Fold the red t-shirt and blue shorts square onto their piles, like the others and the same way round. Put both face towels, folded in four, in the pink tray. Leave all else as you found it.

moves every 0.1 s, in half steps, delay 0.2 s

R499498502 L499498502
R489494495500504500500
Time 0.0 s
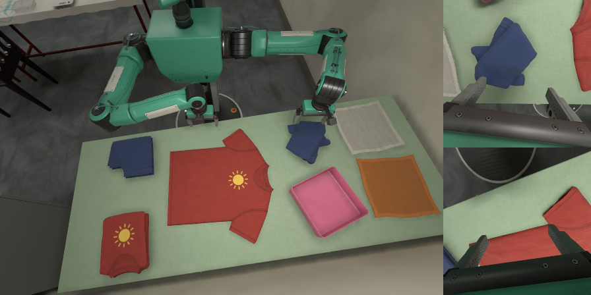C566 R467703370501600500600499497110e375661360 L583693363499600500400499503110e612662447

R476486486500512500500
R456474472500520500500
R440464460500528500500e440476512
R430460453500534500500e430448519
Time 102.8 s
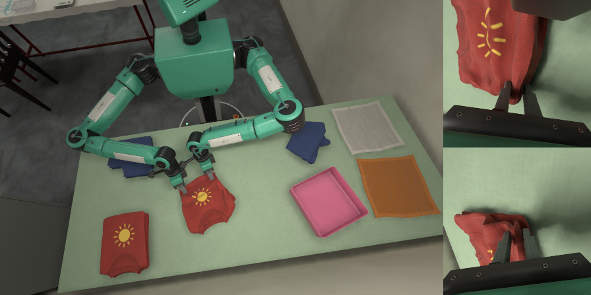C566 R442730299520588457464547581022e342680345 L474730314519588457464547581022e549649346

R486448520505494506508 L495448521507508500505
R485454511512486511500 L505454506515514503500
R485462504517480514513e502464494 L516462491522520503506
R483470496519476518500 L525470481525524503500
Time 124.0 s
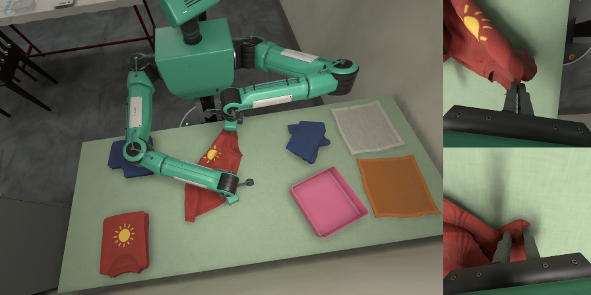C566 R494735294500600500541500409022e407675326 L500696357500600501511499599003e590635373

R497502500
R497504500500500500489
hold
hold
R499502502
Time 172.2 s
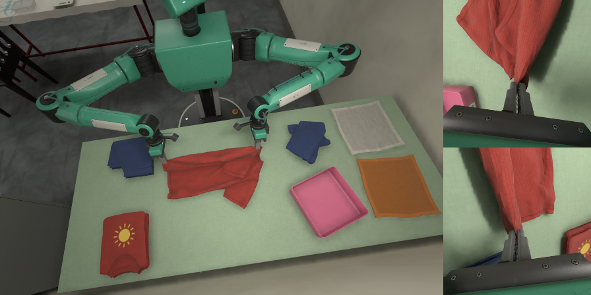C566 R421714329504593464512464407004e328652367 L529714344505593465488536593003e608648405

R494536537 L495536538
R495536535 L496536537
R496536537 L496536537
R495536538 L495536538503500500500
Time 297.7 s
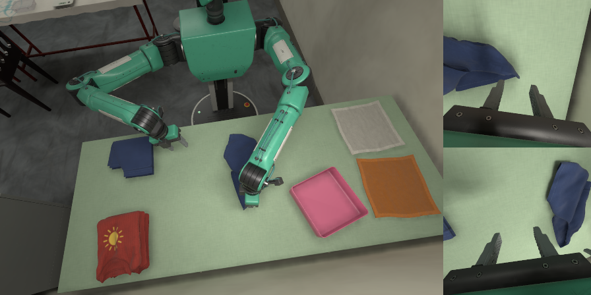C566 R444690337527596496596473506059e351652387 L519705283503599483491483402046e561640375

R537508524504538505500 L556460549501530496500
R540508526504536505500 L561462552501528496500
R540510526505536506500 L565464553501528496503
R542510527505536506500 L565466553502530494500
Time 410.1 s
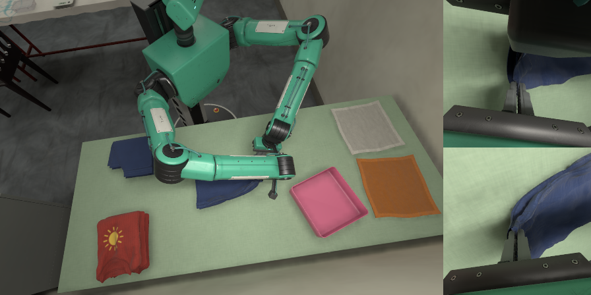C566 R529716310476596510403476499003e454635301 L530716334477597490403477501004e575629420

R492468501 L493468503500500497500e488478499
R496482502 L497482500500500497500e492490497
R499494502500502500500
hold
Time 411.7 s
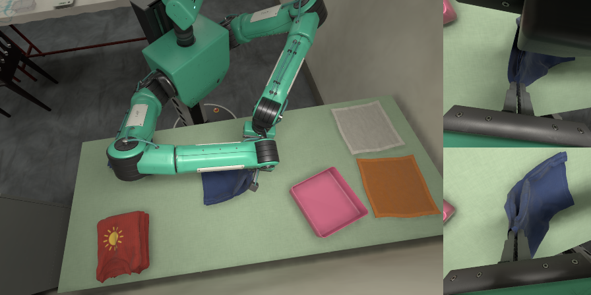C566 R517686311491599511401489511003e431620299 L522687335488599490401489512004e566611422

R498432513498514489500 L502432511500512490500e486474512
R502432514497516490500 L506432512498514489500e489474516
R508430520497518490500 L514432515495518489500e494476523
R512428525496518488500 L522430518495520489500e498476528
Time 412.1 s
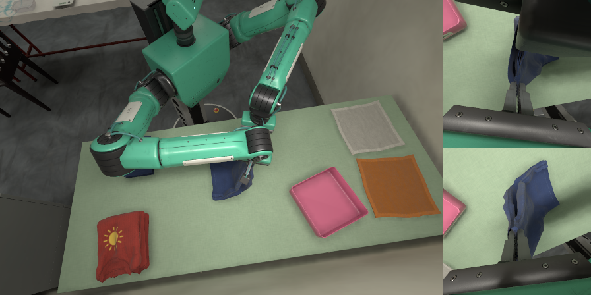C566 R516673313499599511402497520003e424615301 L522673337494599491402496520004e562604425

R514430529495518487500 L528430522496520488500
R514432529496520488500 L532430525496518488500
R516436533496520488500 L536436525496518488500
R519444535495518489500 L540442526496520488500e509486536
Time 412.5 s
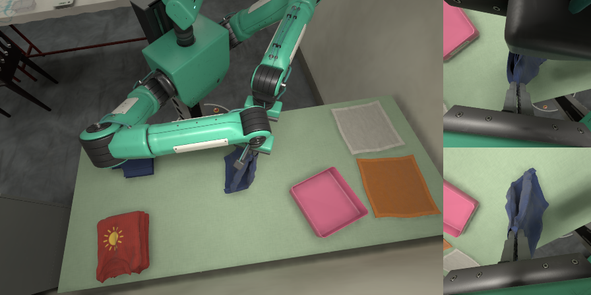C566 R518658317509599507406506533003e420609305 L527658340501599488406505533004e561598431

R522452535495520489500 L542450527495522489500e512490538
R524458536497522490500 L543458525494522491500e518496537
R530464538496524492500 L548466526496524492500e525506534
R537468538495526494500 L553468525496526492500e529510535
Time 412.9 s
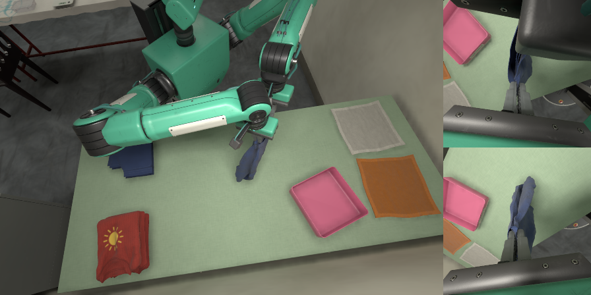C566 R522648324517598503412514546003e420602309 L535647345506599484412513547004e563595440

R542472541496528495500 L562472526496526495500e534516539
R546476542496528495500 L565476526496526495500e534518539
R540484538496522495500 L554484523496522495500
R529490528498516496500e531480529 L539490518498516496500
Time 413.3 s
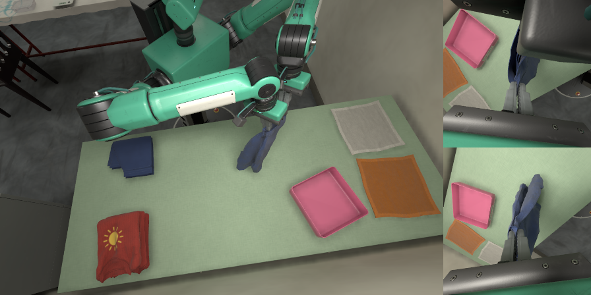C566 R530641332521598496423519561003e426595316 L547641350507598480423518561004e569597448

R514494515 L520494509
hold
hold
hold
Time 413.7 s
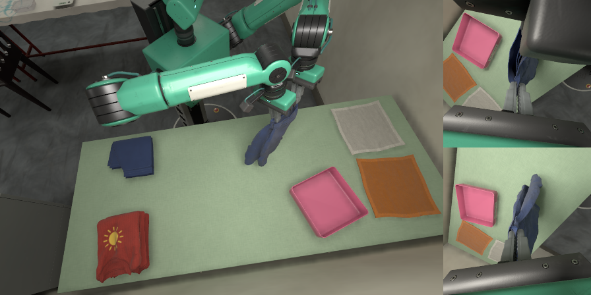C566 R536640337522597493430521568003e432591322 L555639353507597478430521568004e574599453

hold
L499498502498502499500
hold
hold
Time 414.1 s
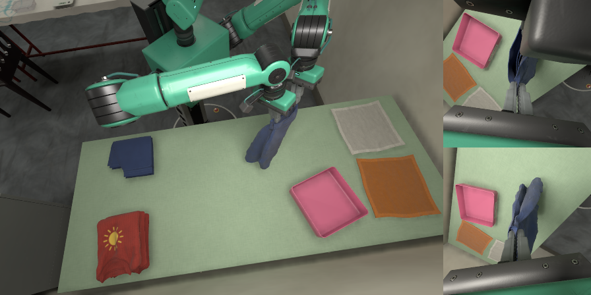C566 R536640336523597493430521568003e431591322 L554639353508597478430521568004e574599453

hold
hold
hold
hold
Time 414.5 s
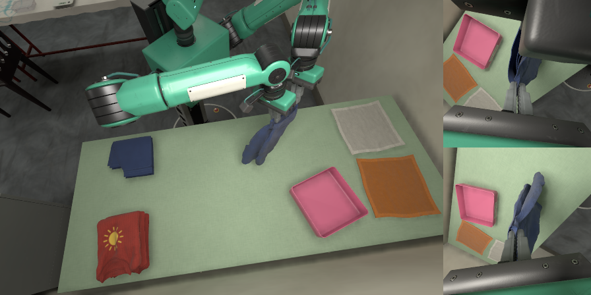C566 R536640336523597493430521568003e431591322 L554639353508597478430521569004e574599453

hold
hold
hold
L498498503
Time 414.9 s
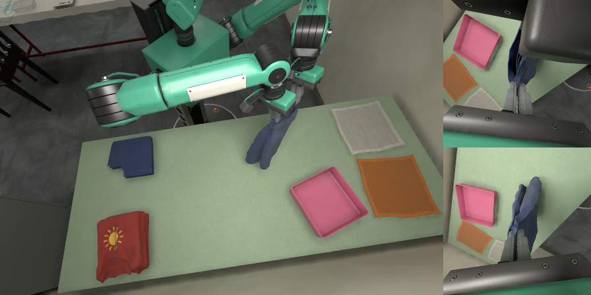C566 R536640336523597493430521568003e431591322 L554640353508597478430521569004e574599453

hold
hold
hold
hold
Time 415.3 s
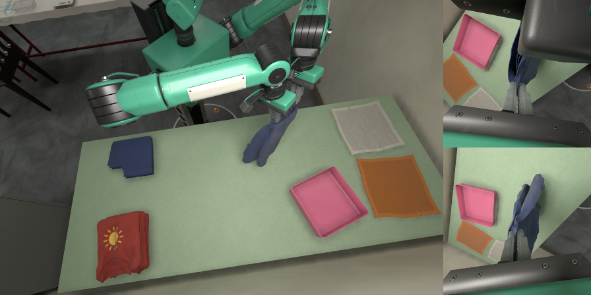C566 R536640336523597493430521568003e431591322 L554640353508597478430521569004e574599453

hold
hold
hold
hold
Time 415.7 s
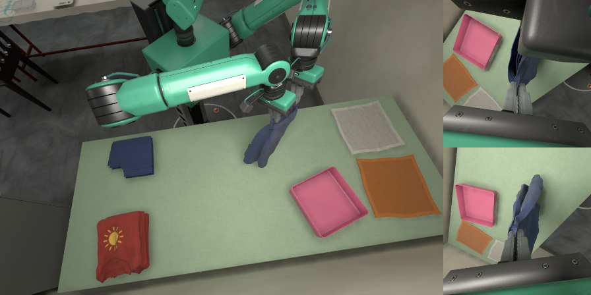C566 R536640336523597493430521568003e431591322 L554640353508597478430521569004e574599453

hold
hold
hold
hold
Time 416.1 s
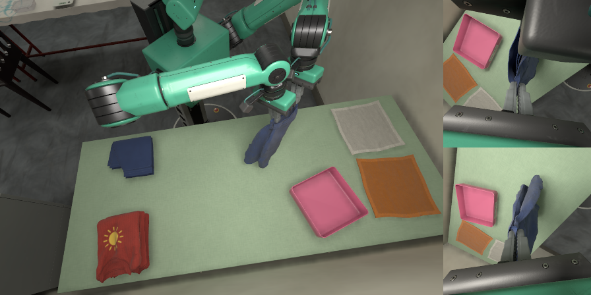C566 R536640336523597493430521568003e431591322 L554640353508597478430521569004e574599453

hold
hold
hold
hold
hold
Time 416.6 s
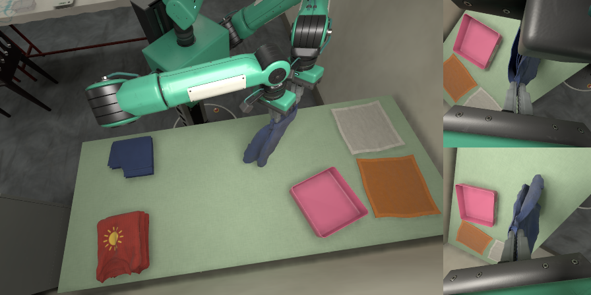C566 R536640336523597493430521568003e431591322 L554640353508597478430521569004e574599453

hold
hold
R506492499501500498500 L504490498501498498500
R515488493503498495500 L511482495505496496500
R524482487507496493500 L519474491509496491500
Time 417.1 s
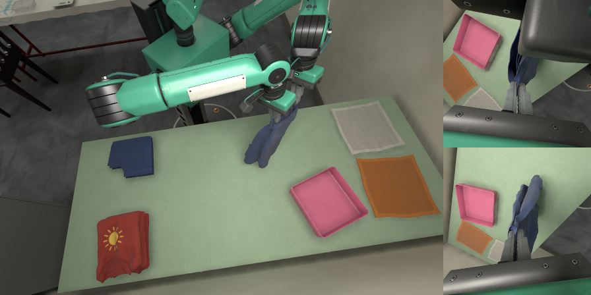C566 R536640336523597493430521568003e431591322 L554640353508597478430521569004e574599453

R528480485510494490500 L522468489510496490500
R531478483511494488500 L526464487511494488500
R532478486511494488500 L525464488511494488500e468484465
R527480490509496491500 L520470492509496491500
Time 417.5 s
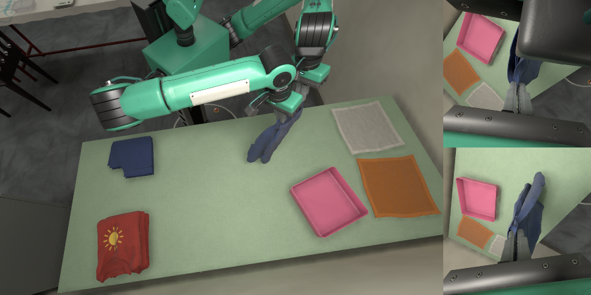C566 R540637334527596499429521567003e433593320 L558635351513598483429521568004e570598449

R517484493505498493500 L513476495505496493500
R510490497502498497500 L508486499
hold
L499498502501500498500
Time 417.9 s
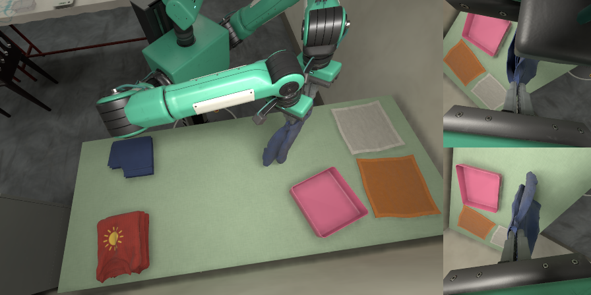C566 R546633331533594506428521566003e436596318 L563628349520598490428521566004e565595444

hold
hold
L498498503
hold
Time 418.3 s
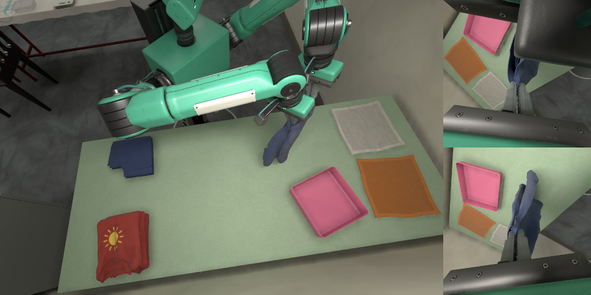C566 R547633331533594506428521566003e436596318 L563628348520597491428521566004e564595443

hold
hold
B497498495
B493494485
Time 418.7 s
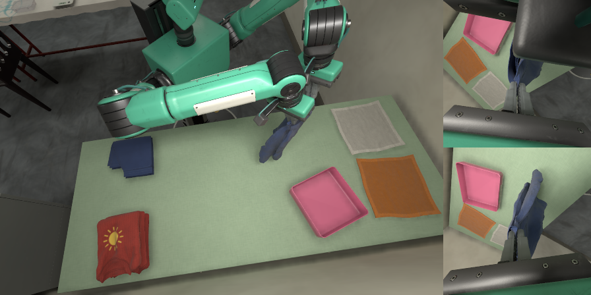C566 R546633331533594506428521566003e436596318 L563628349520597491428521566004e565595443

B488489474
B482485463
B477481453
B472478444
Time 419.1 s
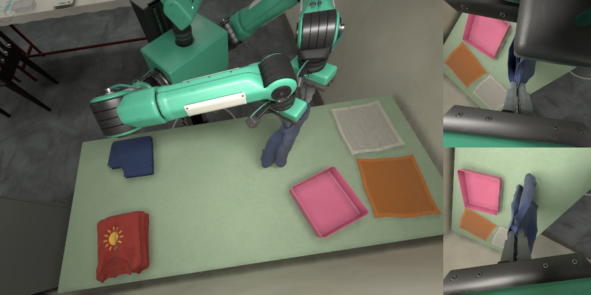C566 R539633328533594505430521568003e428596319 L557629345519598490430521569004e561595439

B469475437
B465473431
B463471425
B460469420
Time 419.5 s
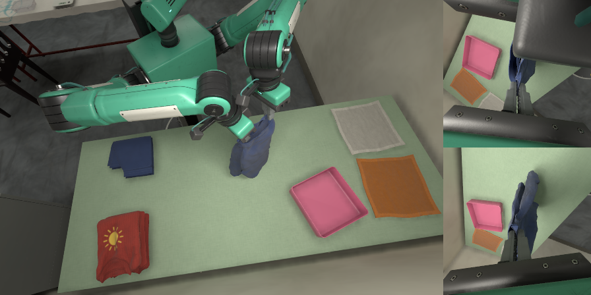C566 R505633316534594500442521579003e394596325 L525628330518598487442521579004e544594423

B459469418
B458469417
B459469419
B460469420
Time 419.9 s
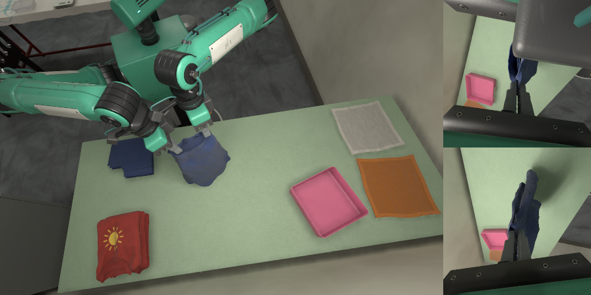C566 R453633309533594492461521590003e347596343 L476629318515598483462521590004e516594404

B463471425
B466473430
B469476437
B472478444
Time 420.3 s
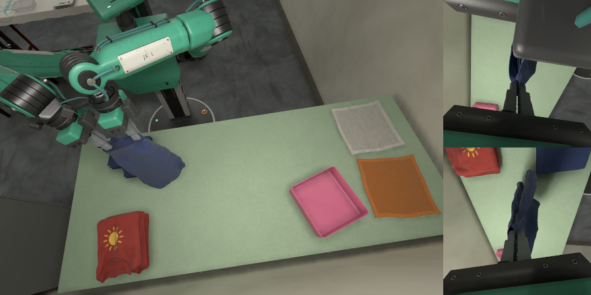C566 R401633314530594485483521596003e306596371 L425628318511597480483521596004e484595392

B476481453
B482485463
B488490474
B493494485
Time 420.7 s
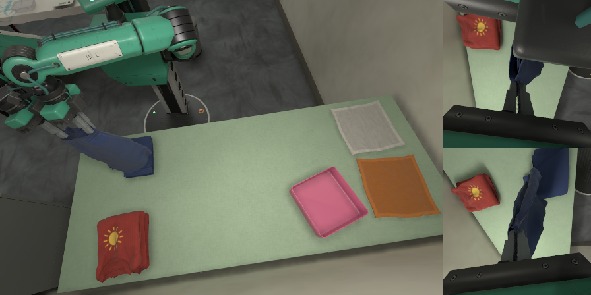C566 R365633326527594480499521598003e281596397 L389628325507597479500521598004e460595388

hold
hold
hold
hold
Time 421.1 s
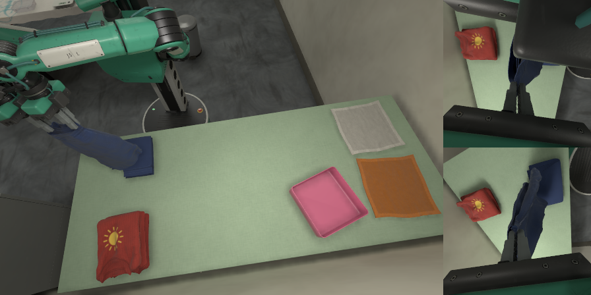C566 R354633330526594478504521598003e274596406 L378629328506597479505521598004e452595388

hold
hold
hold
hold
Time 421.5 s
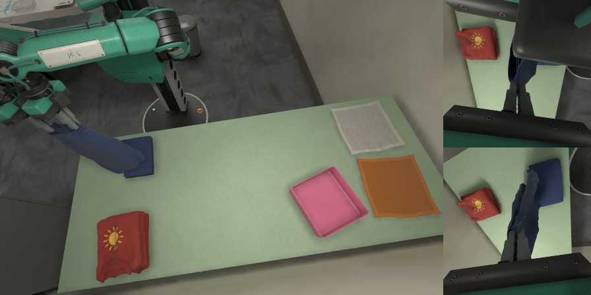C566 R354633330526594478504521598003e274596406 L379628328506597479505521598004e452595388

hold
hold
hold
hold
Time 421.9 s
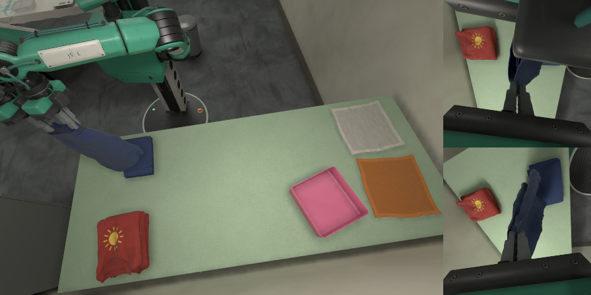C566 R354633330526594478504521598003e274596406 L379628328506597479505521598004e453595388

hold
hold
hold
hold
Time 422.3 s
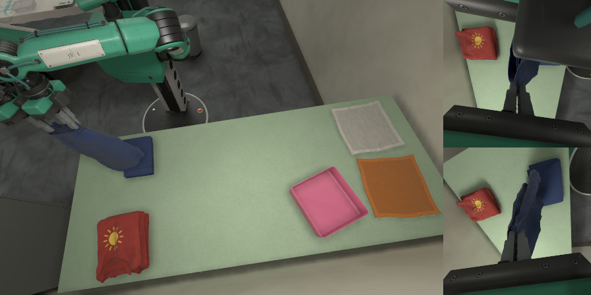C566 R355633330526594478504521598003e274596406 L379628328506597479505521598004e453595388

hold
hold
hold
hold
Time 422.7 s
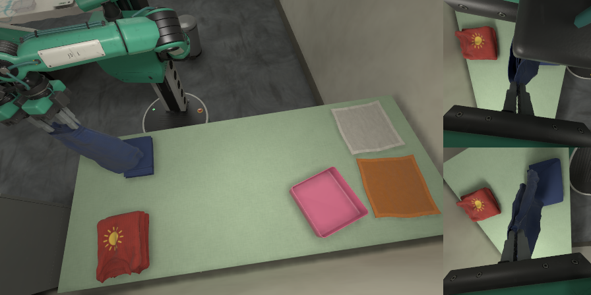C566 R355633330526594478504521598003e274596406 L379628328506597479505521598004e453595388

hold
hold
hold
hold
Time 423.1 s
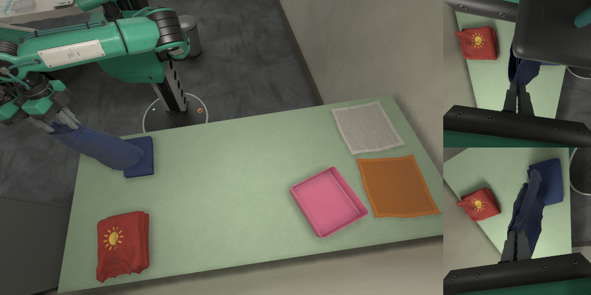C566 R355633330526594478504521598003e274596406 L379628328506597479505521598004e453595388

hold
hold
hold
hold
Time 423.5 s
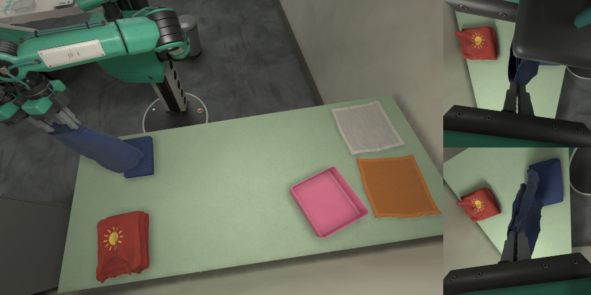C566 R355633330526594478504521598003e274596406 L379628328506597479505521598004e453595388

hold
hold
hold
hold
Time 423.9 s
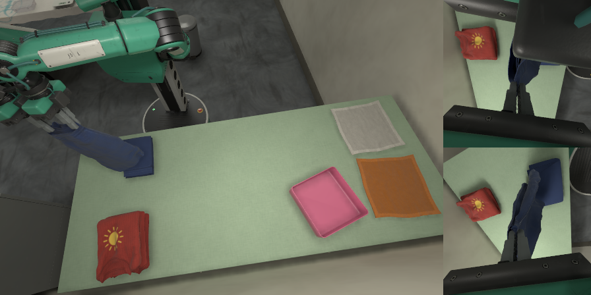C566 R355633330526594478504521598003e274596406 L379628328506597479505521598004e453595388

hold
hold
hold
hold
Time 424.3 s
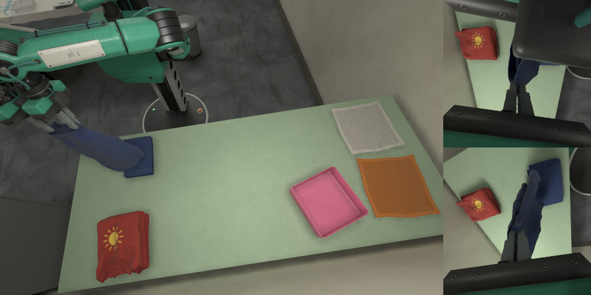C566 R355633330526594478504521598003e274596406 L379628328506597479505521598004e453595388

hold
R499510502 L499510502
R496522502 L496522502
R495534504 L494534501
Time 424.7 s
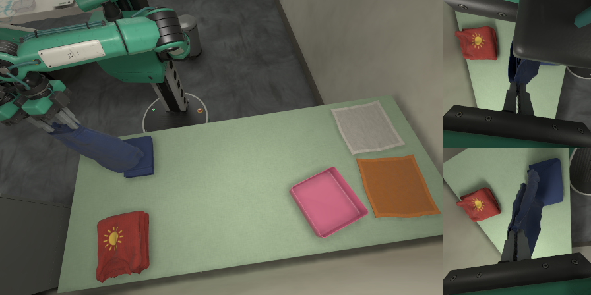C566 R355633330526594478504521598003e274596406 L379628328506597479505521598004e453595388

R494542505 L495540504
R496542512498500499500 L496540512498498499500
R500538522497500498500 L500536522496498499500e513502502
R500534534496500499500 L502534536494500501500e520498507
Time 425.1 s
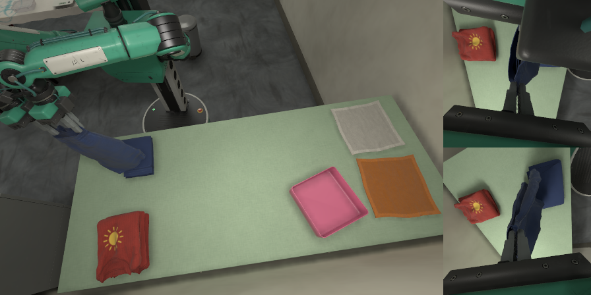C566 R354640330526594478504521598003e272598406 L378635328506597479505521598004e454597386

R502530543494500501500 L503530544e524498507
R504530547494500501500 L504530547497500500500e521498508
R502532546 L504532547496500499500
R500532542497500500500 L503532544
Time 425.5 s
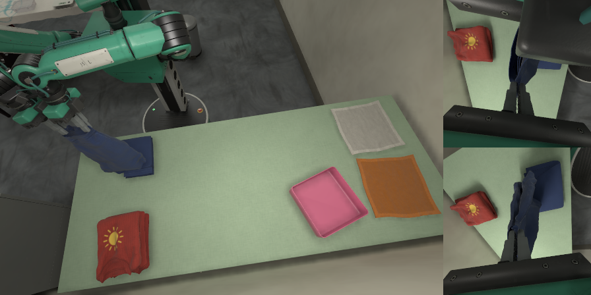C566 R353648336527593476504524597003e267599409 L378643334506597476504524597004e458596387

R501532540 L501530540499502502500
R501530540 L502530538499500502500
R501528540499500502500 L503530541499500502500
R503528541 L502532543e511498505
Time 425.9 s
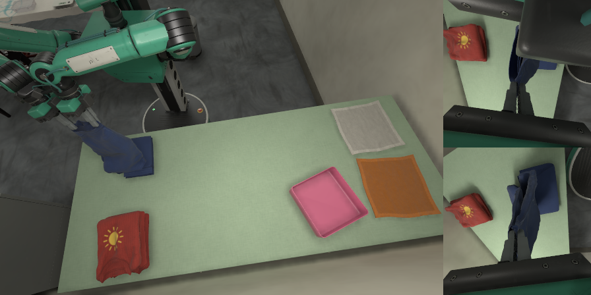C566 R354655345526593473504527596003e263599412 L378650343506596474504526596004e462596389

R503528541 L503530541499502502500
R503530541499502502500 L503530541
R503530541 L503530541499500502500
R502530543500500503500 L505530542
